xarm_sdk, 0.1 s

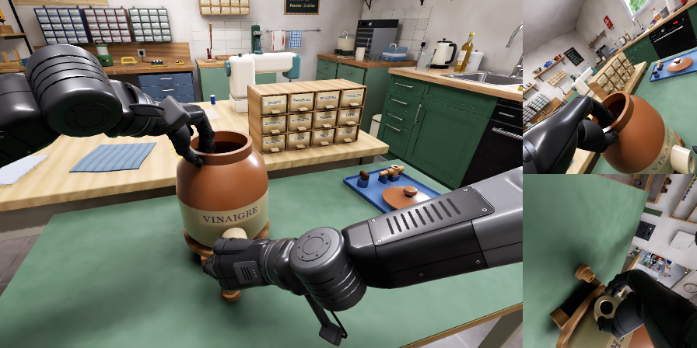R 525 70 102, 88 20 -43, -33 91 -26, 44, tips 15 17 125, 24 76 126, 6 77 126, -10 40 65, -22 40 58. L 601 139 263, 32 -12 -94, -88 34 -35, 7, tips 15 -37 125, 24 -60 125, 6 -60 126, -10 -40 66, -21 -39 59. Base. Camera 187 6 469, 86 5 -50, 5 -100 -1
right.set_servo_cartesian([525.3, 69.7, 102.0, -149.0, 59.8, -132.6])
right.set_gripper_position(394)
right.move_thumb(15.0, 17.0, 124.5)
right.move_index(23.6, 76.3, 125.5)
right.move_middle(6.0, 76.7, 125.7)
right.move_ring(-9.8, 39.9, 65.4)
right.move_little(-21.9, 39.9, 58.4)
left.set_servo_cartesian([601.1, 139.0, 262.7, -159.7, 0.0, -111.1])
left.set_gripper_position(66)
left.move_thumb(15.2, -37.2, 124.5)
left.move_index(23.8, -59.6, 125.4)
left.move_middle(6.0, -59.8, 125.6)
left.move_ring(-10.0, -39.9, 66.1)
left.move_little(-21.5, -39.4, 59.1)
base.move(0.0, 0.0, 0.0)

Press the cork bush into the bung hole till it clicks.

right.set_servo_cartesian([525.4, 69.5, 101.9, -149.0, 59.8, -132.6])
right.set_gripper_position(397)
right.move_thumb(15.2, 16.5, 124.5)
right.move_index(23.5, 76.2, 125.6)
right.move_middle(6.6, 77.2, 125.6)
right.move_ring(-9.8, 39.9, 65.6)
right.move_little(-21.8, 39.9, 58.8)
left.set_servo_cartesian([601.4, 138.9, 262.8, -159.7, 0.0, -111.1])
left.set_gripper_position(0)
left.move_thumb(19.7, -71.3, 105.5)
left.move_index(20.3, -40.6, 117.0)
left.move_middle(5.1, -40.7, 115.0)
left.move_ring(-10.0, -39.9, 63.6)
left.move_little(-21.5, -39.4, 57.1)
base.move(0.0, 0.1, 0.0)
